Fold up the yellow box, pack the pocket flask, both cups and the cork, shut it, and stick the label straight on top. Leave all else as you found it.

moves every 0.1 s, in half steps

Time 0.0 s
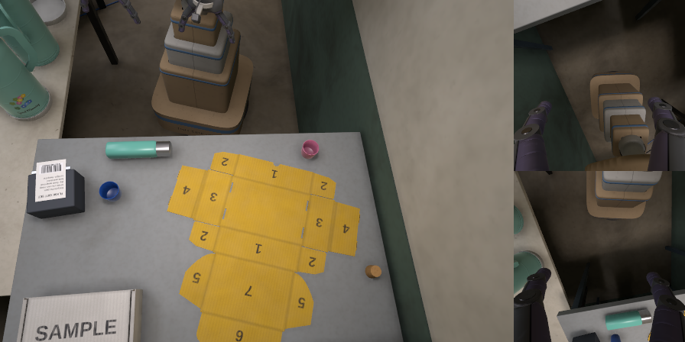C569 R415684433500600500598500482126t500426646i500574647e381607478 L483684421500600500402500518126t500575646i500426647e530606451

R500498502 L500498502
R500492502e498506490 L500492502
R501478504e492506479 L501476504e499490492
R501460504e491498473 L501460504e498480488
R501450504e499482480 L501452504e496472489
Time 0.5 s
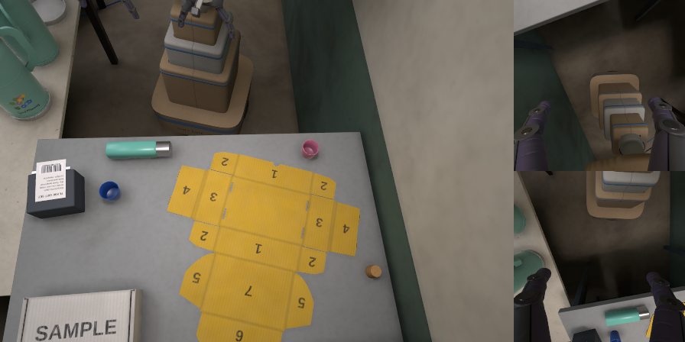C569 R415678433500600500598500482126t500426646i500574647e380607475 L483678421500600500402500518126t500575646i500426647e531604450

R500450502e505468491 L500450502e494470489
R500460502e505464495 L500460502e496474487
R500476502e503476495 L500476502e497488484
Le496502487
hold
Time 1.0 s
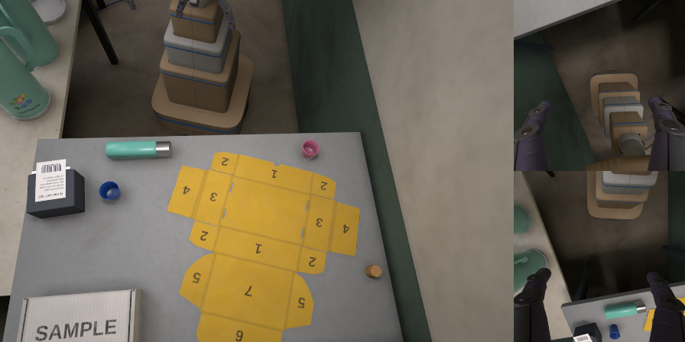C569 R415672433500600500598500482126t500426646i500574647e380600474 L483671421500600500402500518126t500575646i500426647e531599447

hold
hold
hold
R502520487494472499500t500510500i500490500e498498502 L530522485497506496500t500489500i500511500e514500500
R503540471487444498500t500512500i500488500e495496505 L561548465497512494500t500488500i500512500e527498501
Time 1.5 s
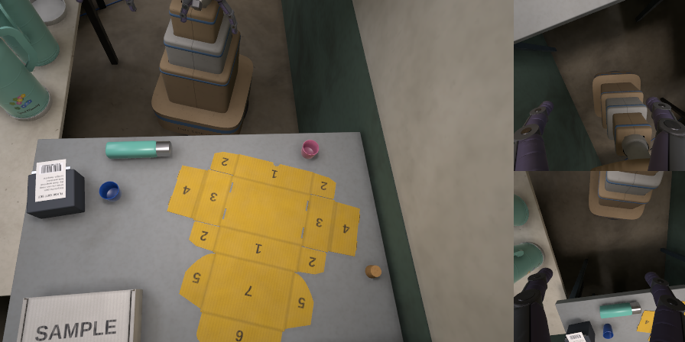C569 R415675431500600498600499495120t500431647i500568647e380600474 L487675419502600499402502521120t500569647i500432647e532599447

R504548465484432499500t500511500i500489500e492504499 L576558458497514492500t500489500i500511500e532504498
R504548465482432501500t500508499i500490499e488520488 L576556458495512493500t500492499i500510499e531516489
R504550467482432503500t500506500i500489500 L574556459495512493500t500494500i500511500
R502548467482434503500t500505500i500489500 L572556459495514493500t500495500i500511500
R502548465481434505500t500506500i500488500 L574556459494514491500t500494500i500512500
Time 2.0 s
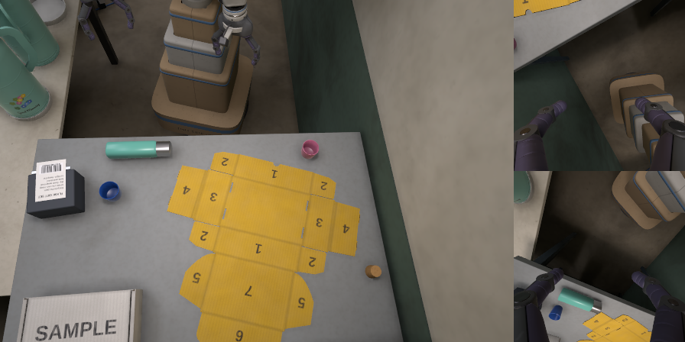C569 R416688420504599484584505554091t500443646i500551647e377604472 L507691406508600495406509533091t500557646i500449647e541603445

R502548465481434507500t500507500i500489500 L574556459496514490500t500493500i500512500
R504548467480434512500t500508500i500489500 L572556457496514490500t500492500i500512500e522544474
R504548465480434512500t500508500i500488500 L574556457494514491500t500492500i500512500e526550473
R504548465480434514500t500508500i500488500 L574556459494512491500t500492500i500512500e526554475
R502550465478434516500t500508500i500488500 L574558459496512490500t500492500i500512500e521554478
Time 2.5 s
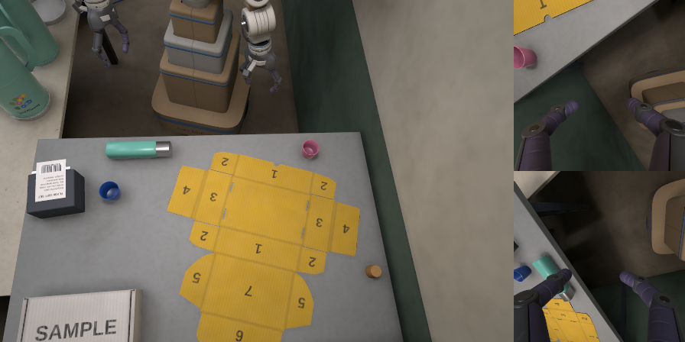C569 R417702410507595471537525590062t500455646i500534647e377610468 L527707394515598491412518544062t500544646i500466647e548614439

R502548467478436516500t500508500i500488500 L572556459496514490500t500492500i500512500e515550481
R500546467479438518500t500511500i500488500e494544479 L567550462496514490500t500489500i500512500e513550483
R502546467477438520500t500512500i500487500e488558476 L539528479t500488500i500512500
R500546467477442520500t500512500i500494500e484564476 L513508494t500488500i500506500
R499526480486464513500t500512500i500494500e489544486 Lt500488500i500506500
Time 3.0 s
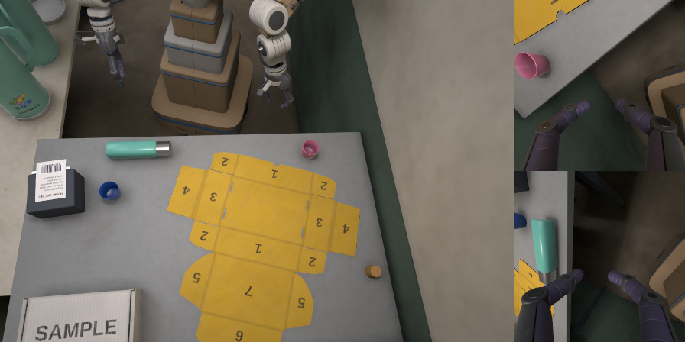C569 R418715400511590459480543588031t500472646i500519647e376621462 L538716387519597489416522550030t500528646i500481647e552623436

R497506496495486505500t500513500 Lt500487500
Rt500504499i500492498 Lt500496499i500508498
R500496502t500513495i500478491 Lt500487495i500522491
Rt500505499i500494498 Lt500496499i500505498
Rt500512496i500488494 Lt500488497i500512495
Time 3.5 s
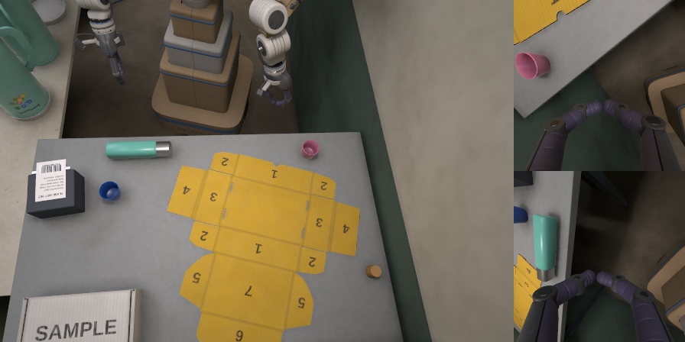C569 R418715400511590458477543587001t500487644i500505643e375623462 L538716387519597489416522550002t500514644i500495643e552623436

Rt500497503i500512505 Lt500503503i500488505
R499496504i500511504 L499496504t500504502i500489504
R499494506 L497494507
hold
hold
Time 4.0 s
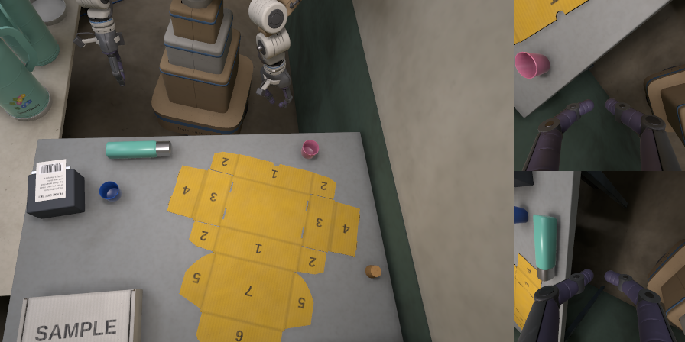C569 R418715400511590458478544587015t500484646i500515646e375623462 L538716388519597489416523550015t500517646i500485646e552623436

hold
R498498502
B503501501
B507501503
B511502505
B515503507
